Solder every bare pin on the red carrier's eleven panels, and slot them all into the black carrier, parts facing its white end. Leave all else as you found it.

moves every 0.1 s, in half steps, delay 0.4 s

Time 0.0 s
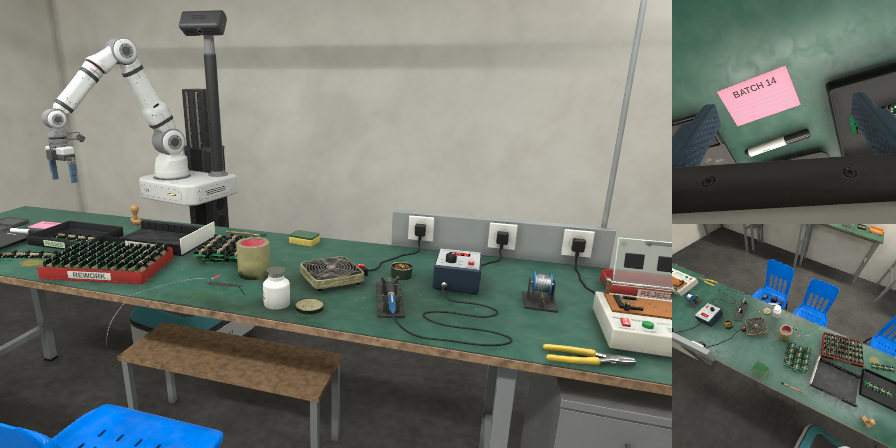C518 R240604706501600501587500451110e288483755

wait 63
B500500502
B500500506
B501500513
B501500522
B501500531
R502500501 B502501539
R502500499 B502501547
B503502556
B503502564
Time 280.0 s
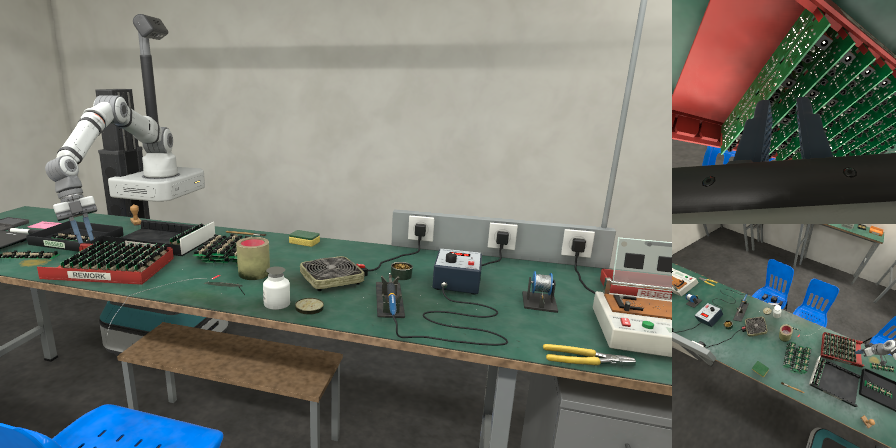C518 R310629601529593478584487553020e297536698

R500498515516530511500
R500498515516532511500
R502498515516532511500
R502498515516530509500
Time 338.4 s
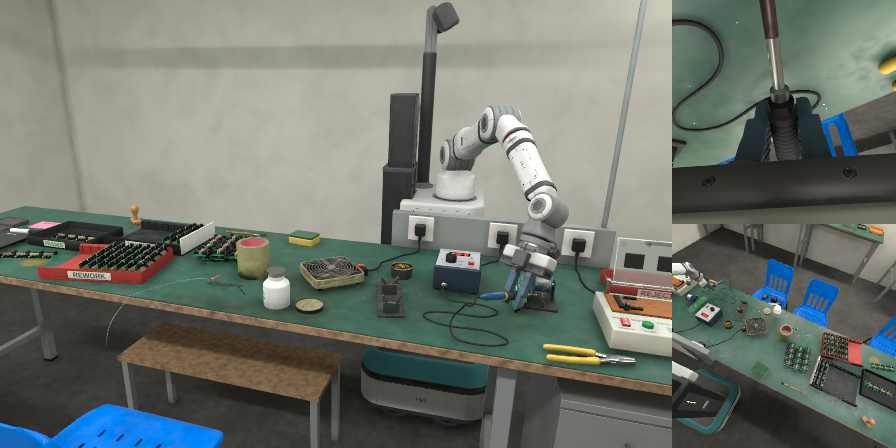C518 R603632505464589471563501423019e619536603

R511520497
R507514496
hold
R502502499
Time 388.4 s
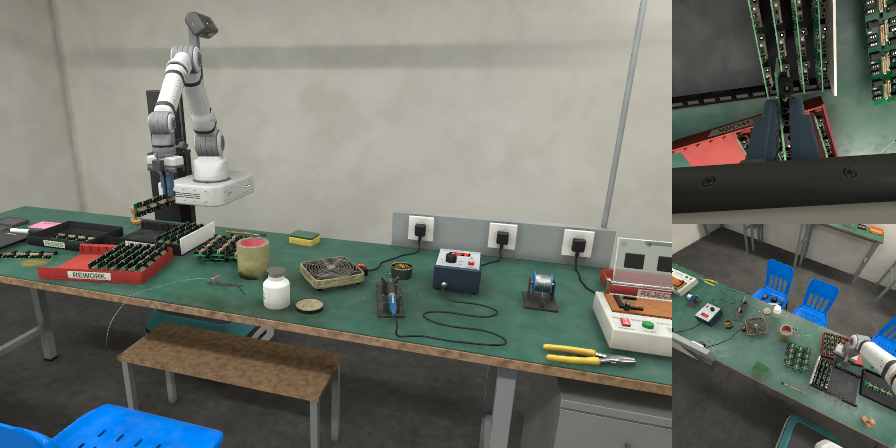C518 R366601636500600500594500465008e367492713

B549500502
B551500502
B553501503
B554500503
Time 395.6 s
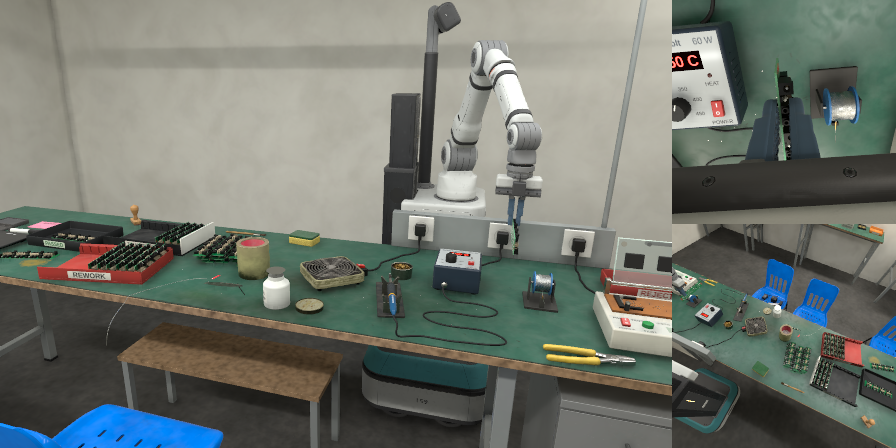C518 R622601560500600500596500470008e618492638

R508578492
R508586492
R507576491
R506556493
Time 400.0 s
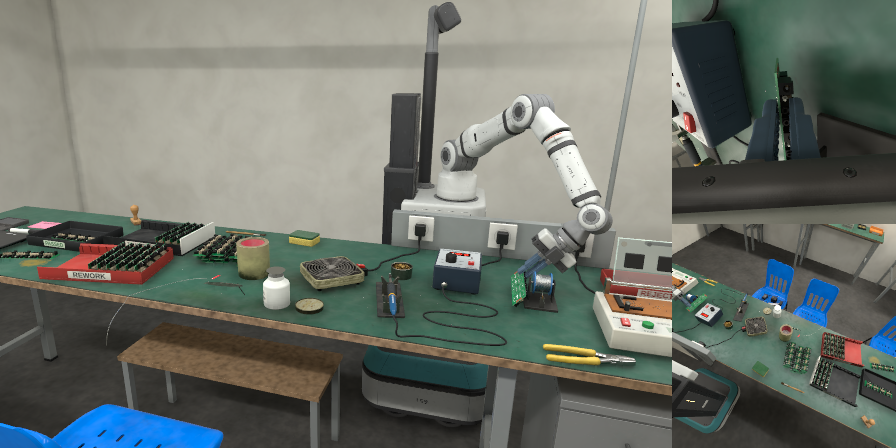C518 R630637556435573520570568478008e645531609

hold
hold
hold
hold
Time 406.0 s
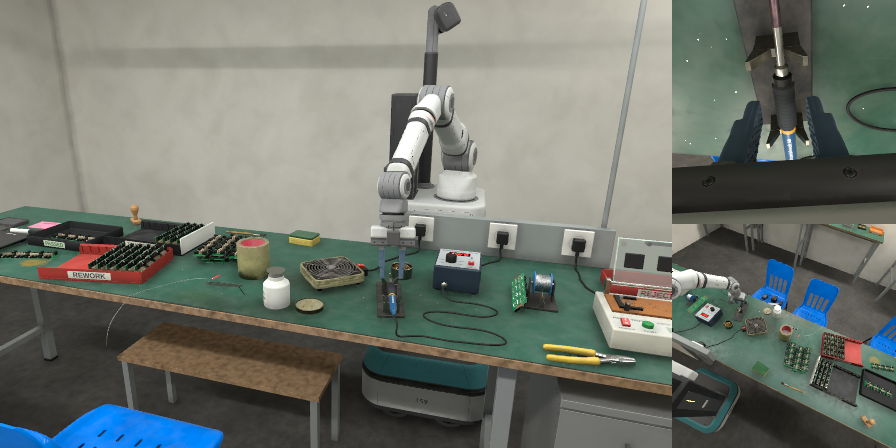C518 R539629534499598479600499493036e575524617

R501544490
R500540492
R500534492
R500532492
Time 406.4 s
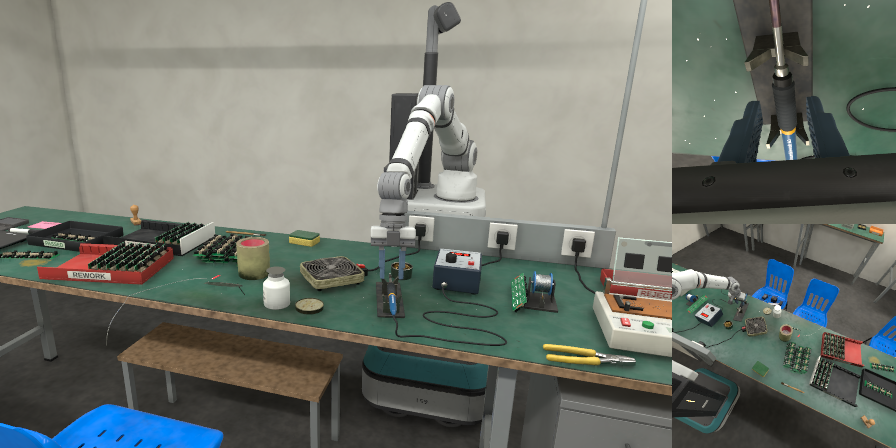C518 R539631534499598479600500493036e575525617

R499520496
hold
R500498500
R502498501500500500464
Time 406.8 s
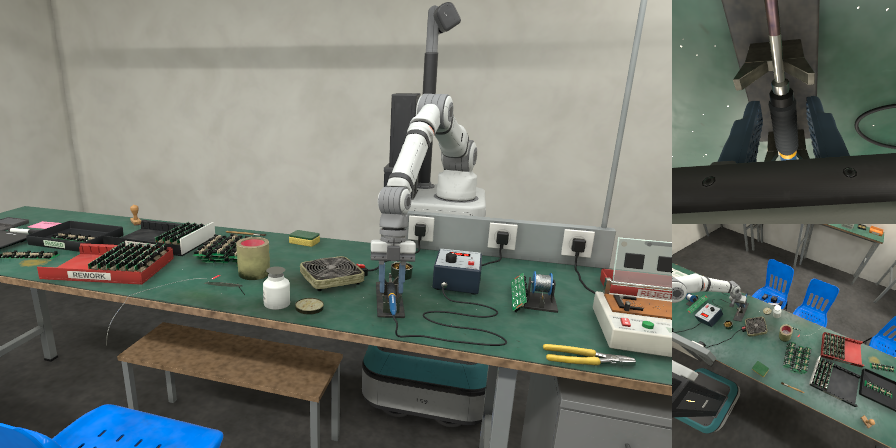C518 R539639532499598479600500494036e574531614

hold
hold
hold
hold
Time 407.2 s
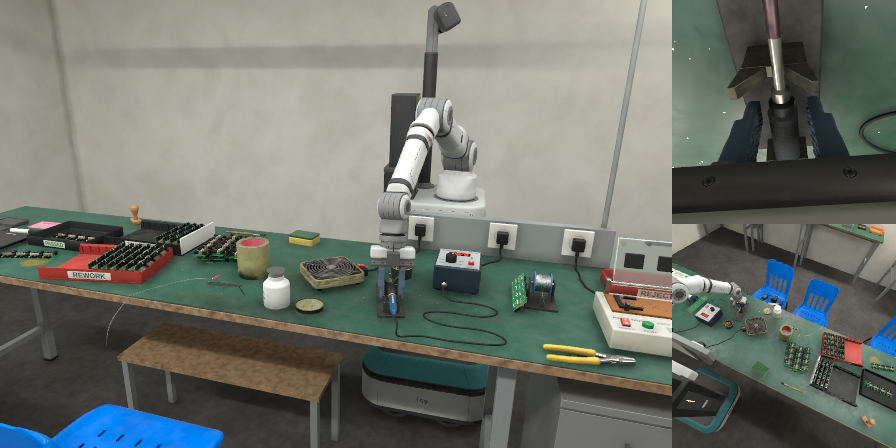C518 R539642532499598479600500494036e574533613

hold
hold
hold
hold
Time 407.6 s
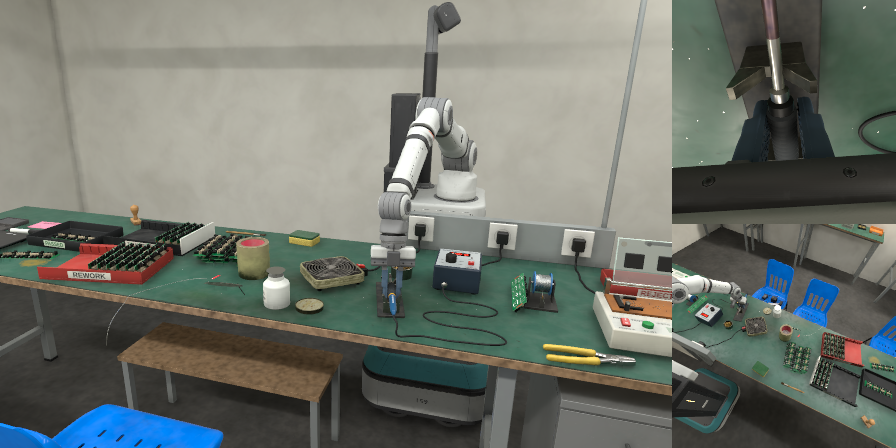C518 R539642532499598479600500494020e574533613

hold
hold
hold
hold
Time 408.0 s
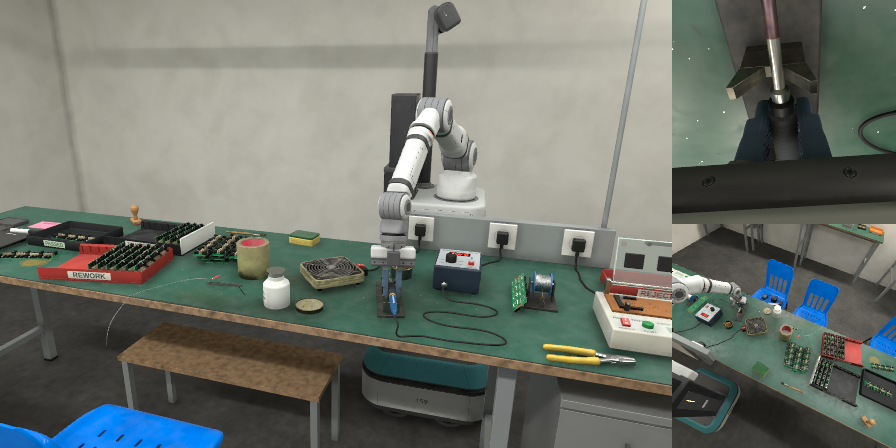C518 R539642532499598479600500494019e574533613

hold
hold
hold
hold
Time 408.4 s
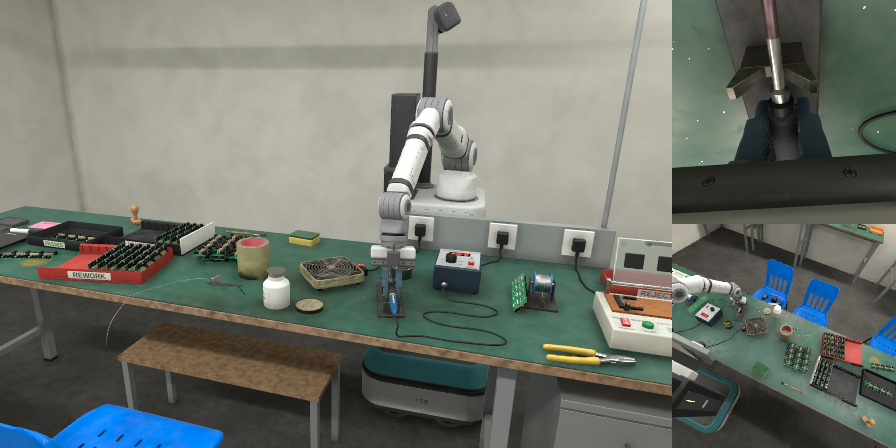C518 R539642532499598479600500494019e574533613

hold
hold
hold
hold
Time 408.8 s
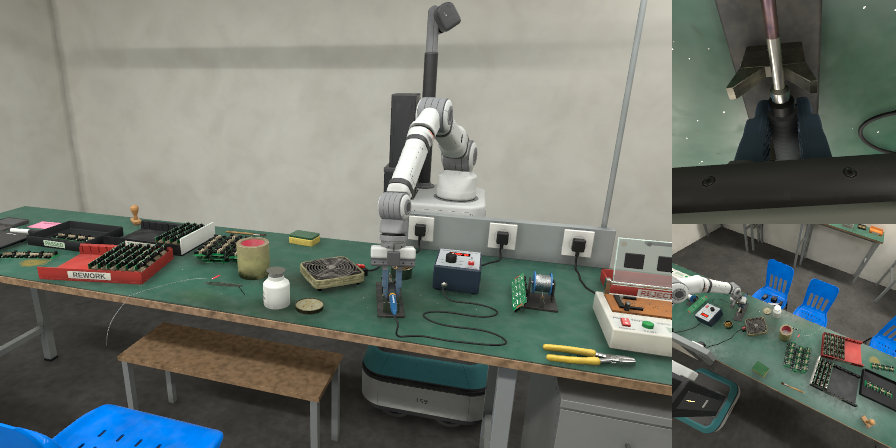C518 R539642532499598479600500494019e574533613

hold
hold
hold
hold
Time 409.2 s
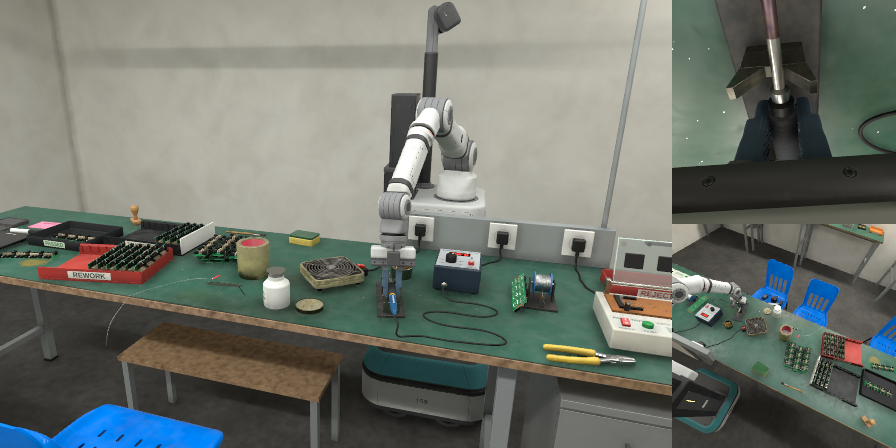C518 R539642532499598479600500494019e574533613

hold
hold
R500472500
R502444501
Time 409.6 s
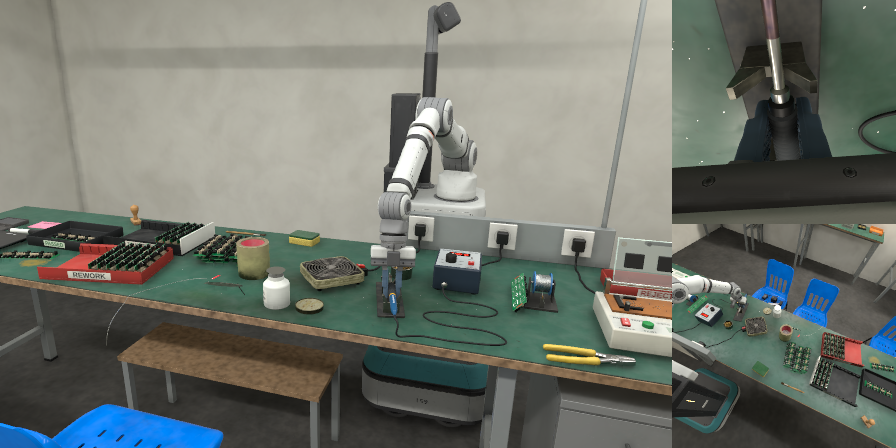C518 R539642532499598479600500494019e574533613

R519428499500502500500
R541432493500506500500
R570444486500508500500
R590458481500510500500
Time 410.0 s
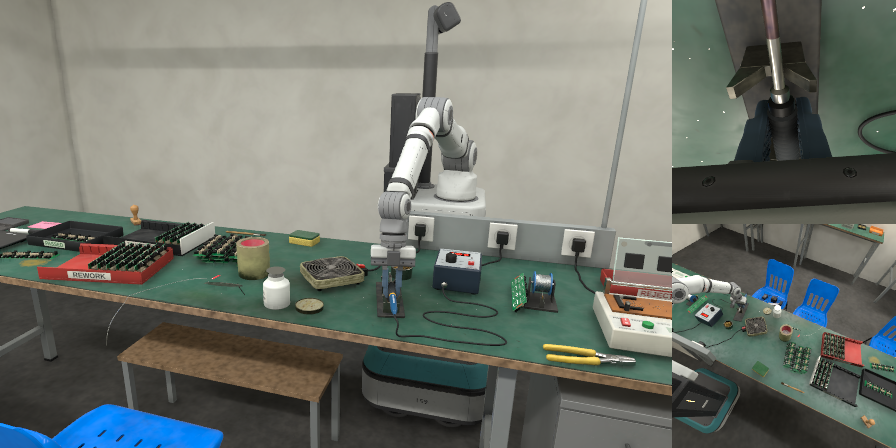C518 R539640532499598479600500494019e574532613

R604470483501512498500
R608478486501512498500
R610488491498510499500
R611498495498510499500
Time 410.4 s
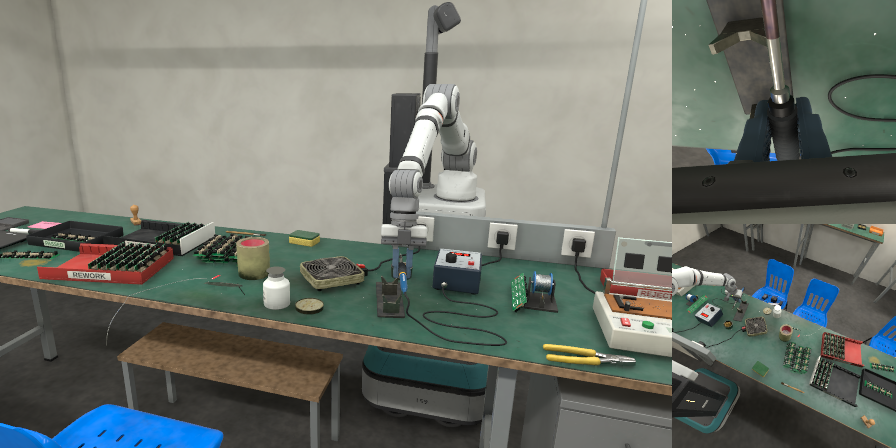C518 R547626530498598479600500491019e581522616

R611502497500512500500
R610504499501512498500
R608510501501510498500
R600524505500510500500
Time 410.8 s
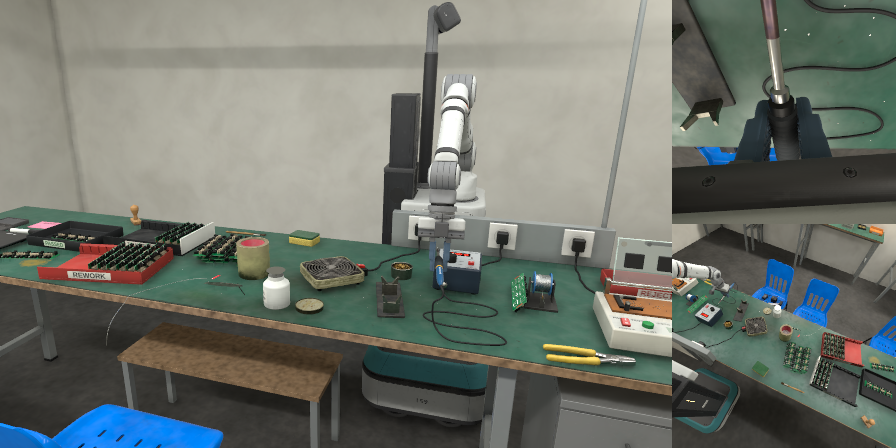C518 R570622528496598479598500482019e593516616

R573556514500506500500
R542584522
R516584523
R507568519
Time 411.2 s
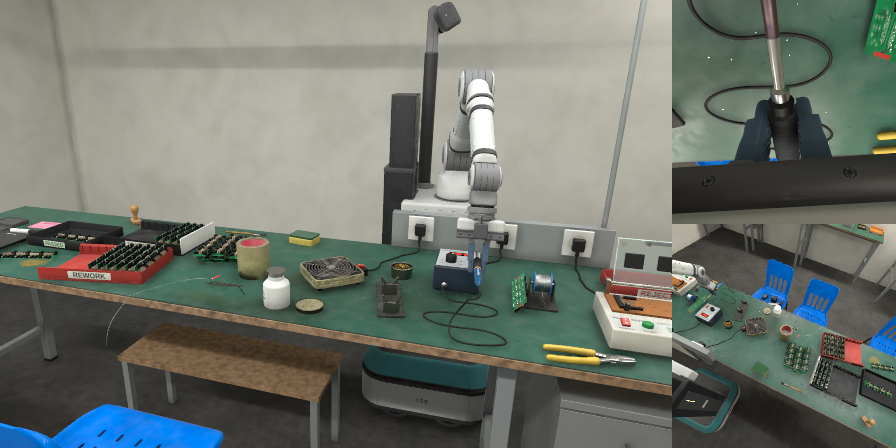C518 R593623528495598480596500474019e605513616

R504536509
R501512502
hold
R500498500500502500500
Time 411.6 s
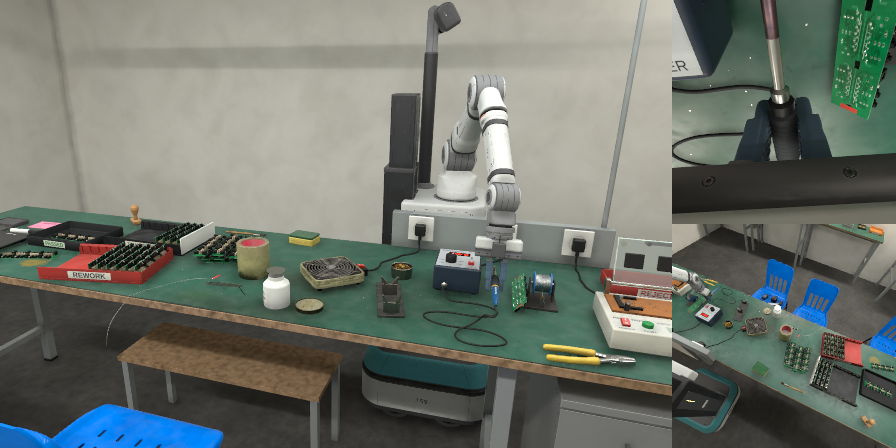C518 R604638532494598480596500471019e611517612

hold
hold
hold
hold
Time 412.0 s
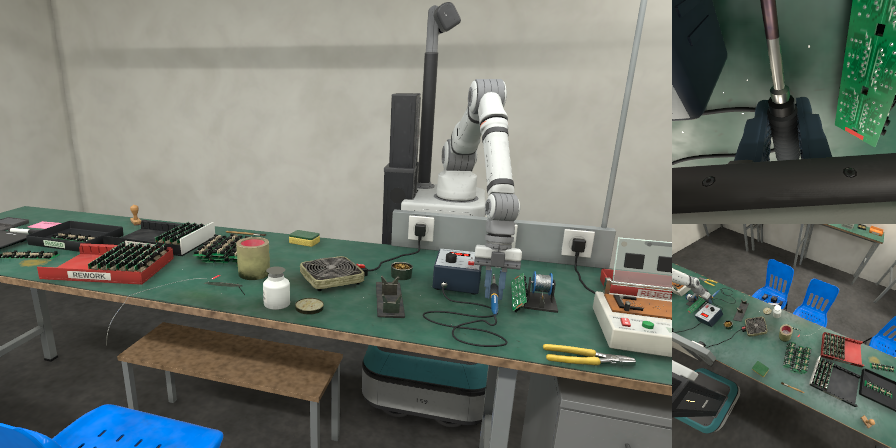C518 R604642533494598480596500471019e611519611

hold
hold
hold
hold
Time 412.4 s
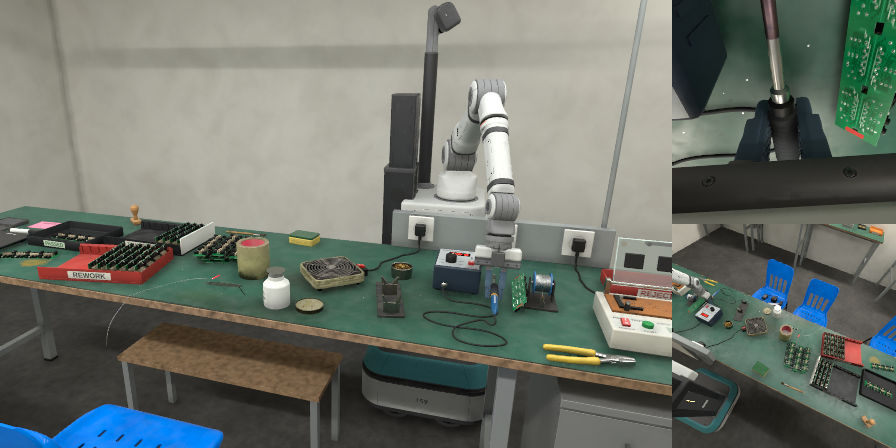C518 R604642533494598480595500470019e611519611

hold
hold
hold
hold
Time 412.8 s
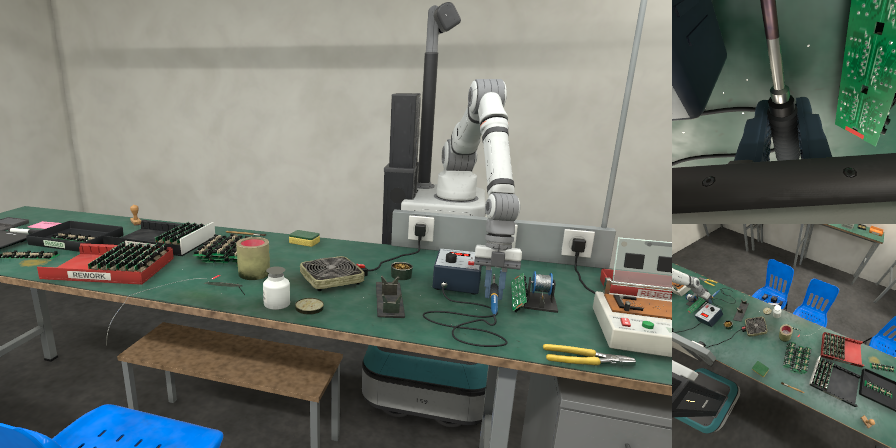C518 R604642533494598480595500470019e611519611

hold
hold
hold
hold
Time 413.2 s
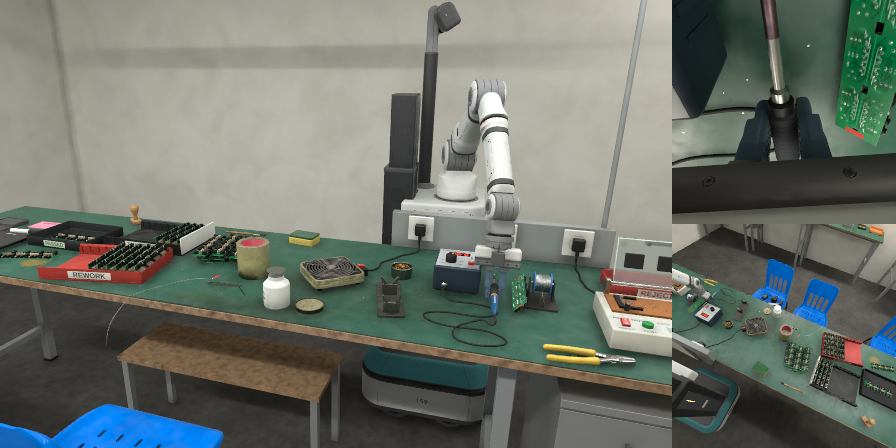C518 R604642533494598480595500470019e611519611

hold
hold
hold
hold
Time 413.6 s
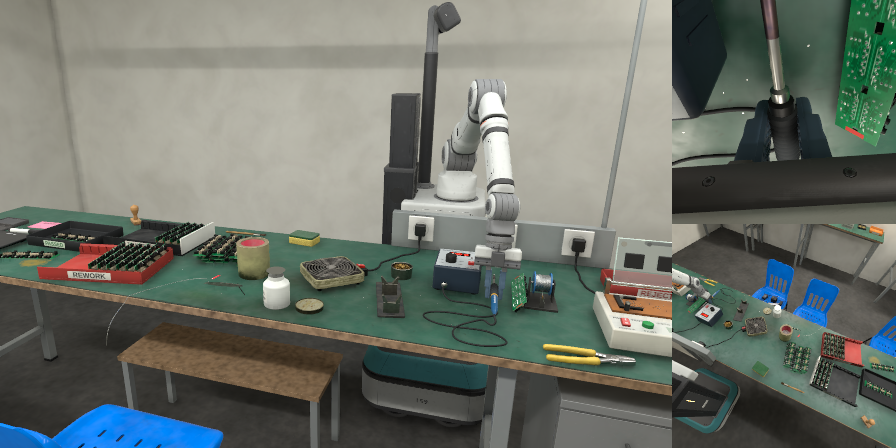C518 R604642533494598480595500470019e611519611

hold
R496490478495512503500
R490480454490524506500
R487474440488532505500
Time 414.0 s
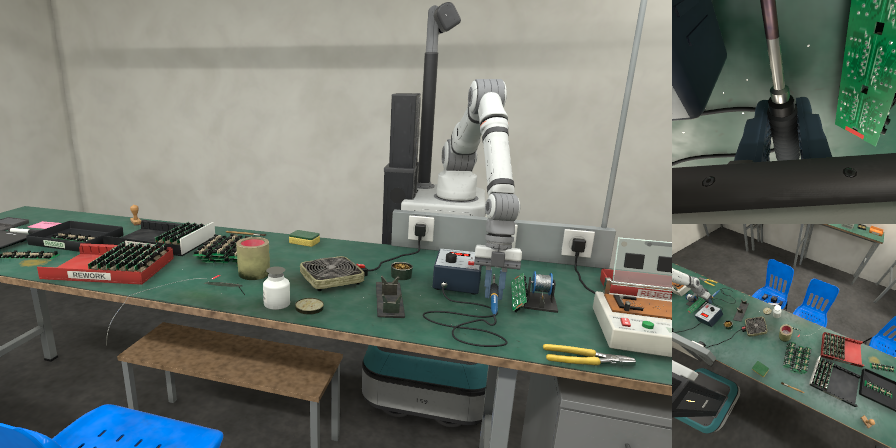C518 R604642533494598480595500470019e611519611

R485474440488534507500
R486472438488534507500
R489476441488534507500
R496478447490534508500
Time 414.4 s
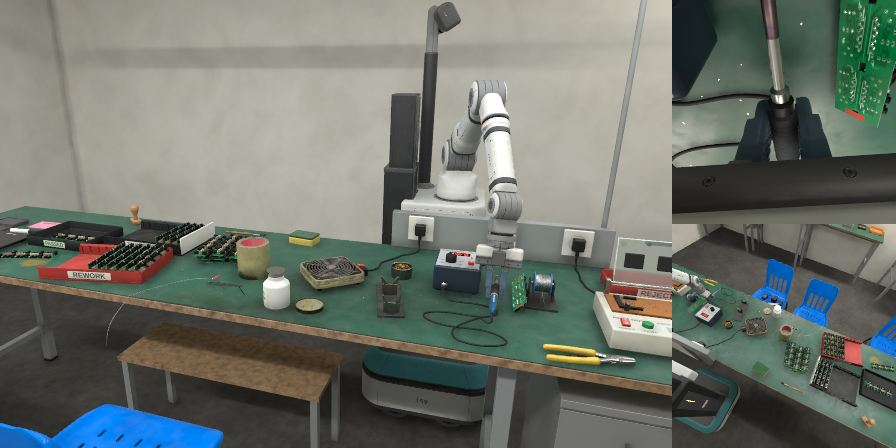C518 R603640528490597478593501462019e612521610

R502482455490534508500
R510488463490534508500
R518496474492534508500
R526500482493534509500
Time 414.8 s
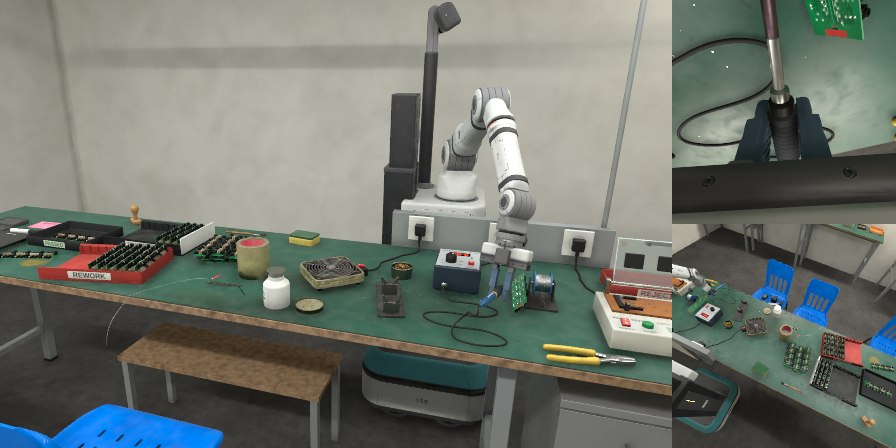C518 R601635515479594474580501440019e614526607

R527504487494532507500
R519512491497522503500
R512518495499510502500
R505516497
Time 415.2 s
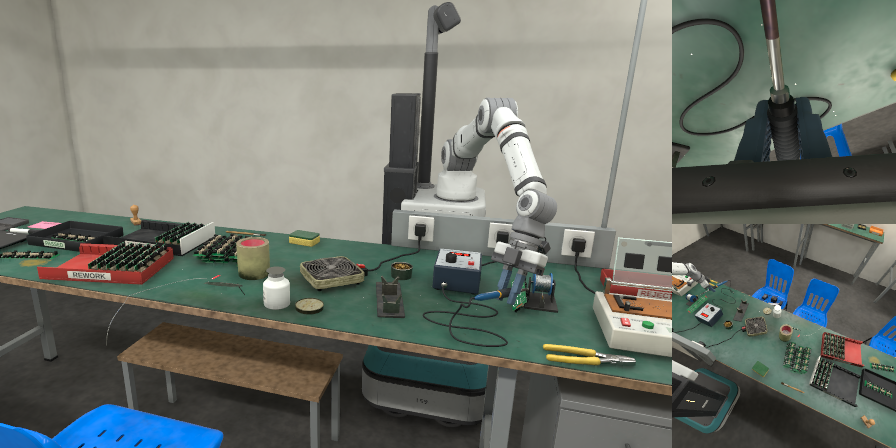C518 R603633507467591474562500422019e618533603

R502512501
R500506500
hold
hold
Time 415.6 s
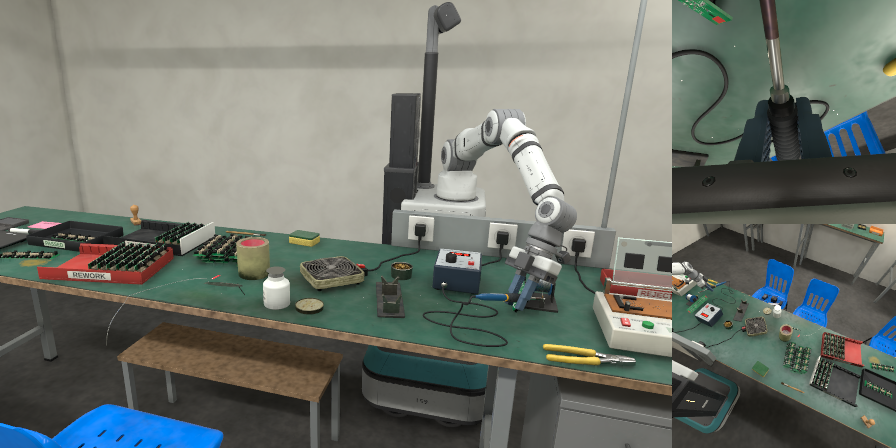C518 R607635505460589478548500412019e623540600

hold
hold
hold
hold
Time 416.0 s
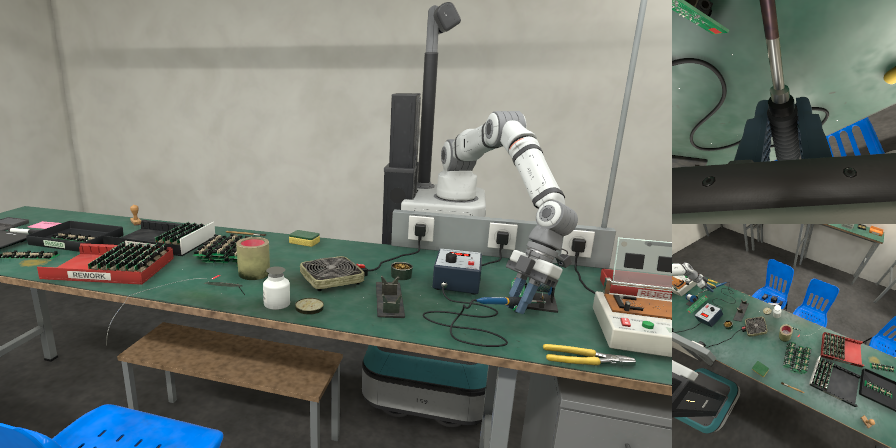C518 R607637505461589478548500412019e623541600

hold
hold
hold
hold
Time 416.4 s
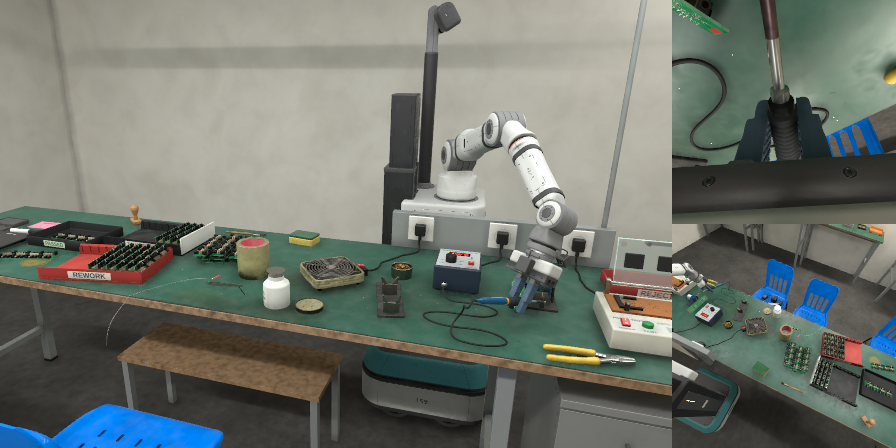C518 R607637505461589478548500412019e623541600

hold
hold
hold
hold
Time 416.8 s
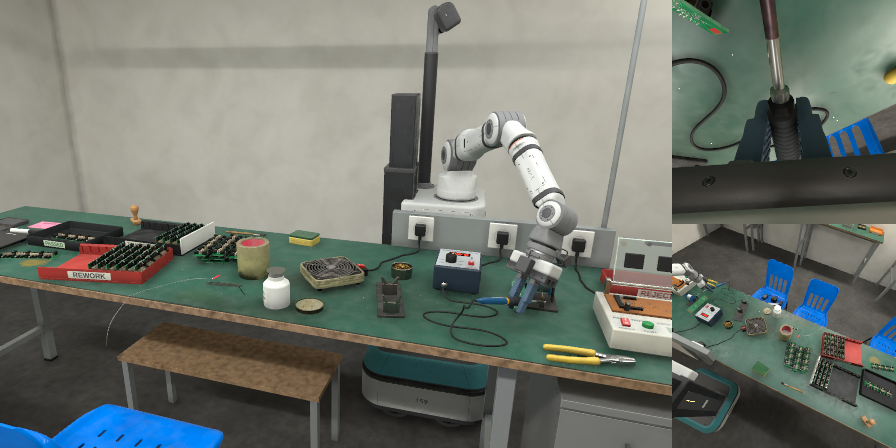C518 R607637505461589478548500412019e623541600

hold
hold
hold
hold
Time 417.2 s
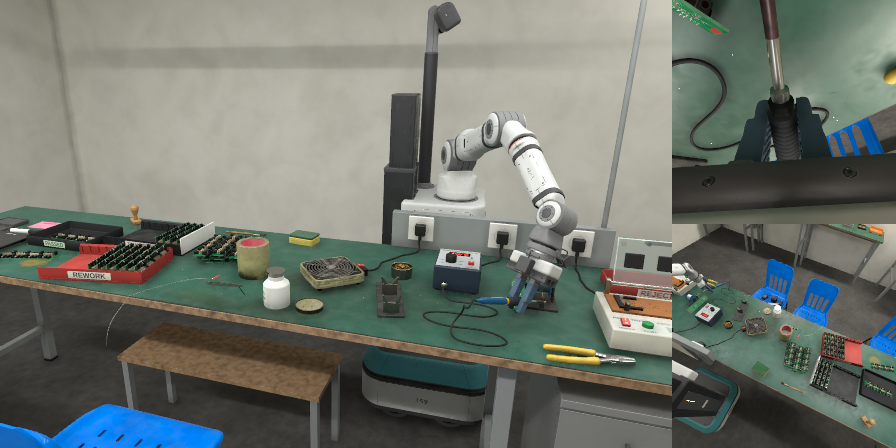C518 R607637505461589478548500412019e623541600

hold
hold
hold
R489482493498484501500
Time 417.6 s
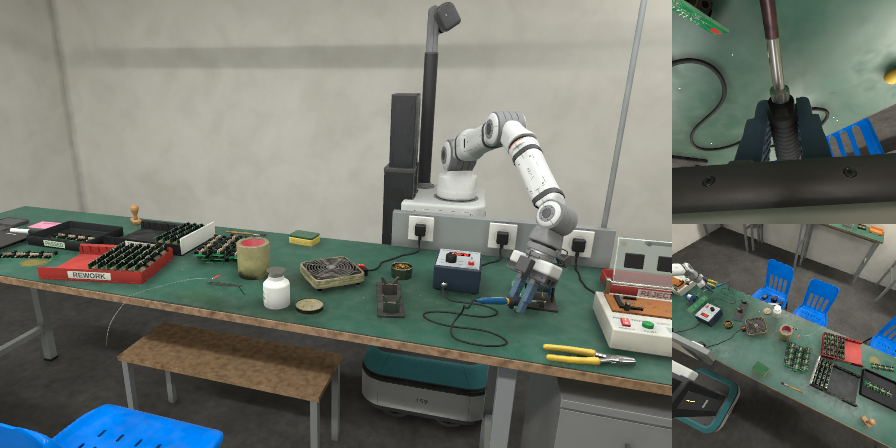C518 R607637505461589478548500412019e623541600

R480466490497468503500
R470472510498462501500
R468496539500464500500
R480524565500464500500
